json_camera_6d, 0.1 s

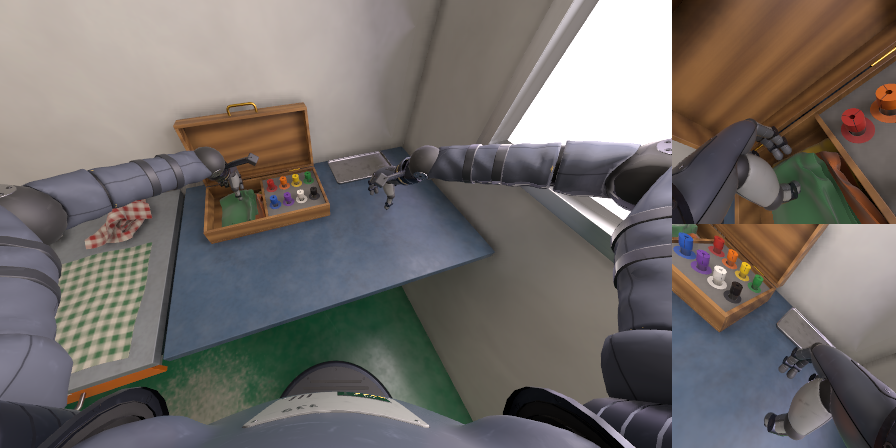R 139 -81 700, 0 62 78, -44 -70 56, 57, tips 15 11 124, 24 83 125, 6 83 125, -10 41 66, -21 39 59. L -331 -111 765, 0 62 78, 32 74 -59, 37, tips 15 -21 125, 24 -73 125, 6 -73 125, -10 -40 64, -21 -39 59. Base. Head 0 52. Camera 592, 0 -62 -78
{"right": {"position": [0.139, -0.081, 0.700], "rotation": [-0.898, 0.345, -0.272, -0.439, -0.703, 0.560], "gripper": 0.057, "thumb": [0.015, 0.011, 0.124], "index": [0.024, 0.083, 0.125], "middle": [0.006, 0.083, 0.125], "ring": [-0.010, 0.041, 0.066], "little": [-0.021, 0.039, 0.059]}, "left": {"position": [-0.331, -0.111, 0.765], "rotation": [0.949, -0.247, 0.197, 0.316, 0.743, -0.590], "gripper": 0.037, "thumb": [0.015, -0.021, 0.125], "index": [0.024, -0.073, 0.125], "middle": [0.006, -0.073, 0.125], "ring": [-0.010, -0.040, 0.064], "little": [-0.021, -0.039, 0.059]}, "base": [0.000, 0.000, 0.000], "head": [-0.001, 0.901]}

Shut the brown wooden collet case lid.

{"right": {"position": [0.139, -0.081, 0.700], "rotation": [-0.898, 0.345, -0.272, -0.439, -0.703, 0.560], "gripper": 0.056, "thumb": [0.015, 0.011, 0.124], "index": [0.023, 0.083, 0.125], "middle": [0.006, 0.083, 0.125], "ring": [-0.010, 0.041, 0.065], "little": [-0.021, 0.039, 0.059]}, "left": {"position": [-0.332, -0.115, 0.765], "rotation": [0.949, -0.248, 0.197, 0.316, 0.743, -0.589], "gripper": 0.036, "thumb": [0.015, -0.021, 0.125], "index": [0.024, -0.072, 0.125], "middle": [0.006, -0.073, 0.125], "ring": [-0.010, -0.040, 0.066], "little": [-0.021, -0.039, 0.059]}, "base": [0.000, 0.000, 0.000], "head": [-0.001, 0.901]}
